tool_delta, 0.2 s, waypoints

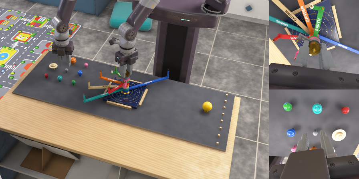R -299 1075 1379, 1 100 0, -100 1 7, 31. L 7 1016 1250, 0 100 0, 78 0 63, 27. Base. Camera 1156, 3 67 75, 100 -5 0

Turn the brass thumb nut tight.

R500500500 L500500500500499557473 B500500500
